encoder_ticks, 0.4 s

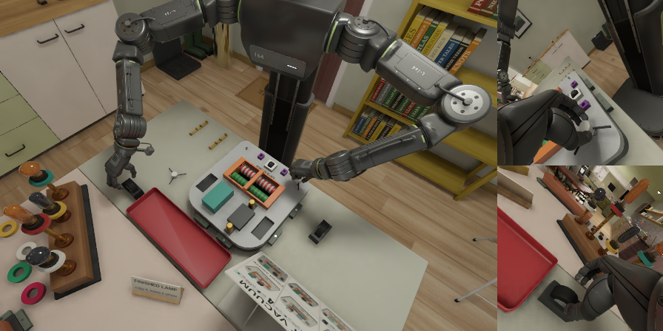R joints 77 46 -107 80 44 -44 74, 620 -291 77, 0 0 -100, 98 -21 0, 41, tips 13 13 105, 20 66 105, 5 66 105, -8 34 55, -18 33 50. L joints 84 71 -120 119 111 -41 -75, 330 216 93, 0 0 -100, 19 98 0, 15, tips 13 -24 104, 20 -51 105, 5 -52 105, -8 -35 47, -18 -35 43. Torso joints 812. Base. Camera 833 251 813, -52 -24 -82, -47 88 4
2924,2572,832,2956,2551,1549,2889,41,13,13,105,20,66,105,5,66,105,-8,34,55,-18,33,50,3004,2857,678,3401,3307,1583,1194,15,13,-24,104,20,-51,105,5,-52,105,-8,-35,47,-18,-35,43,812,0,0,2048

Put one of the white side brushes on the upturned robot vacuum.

2924,2572,832,2958,2550,1548,2890,41,13,12,105,20,66,105,5,67,105,-8,34,55,-18,33,49,2997,2853,678,3394,3310,1587,1187,0,14,-35,101,19,-45,103,5,-47,102,-8,-35,47,-18,-35,43,812,0,0,2048
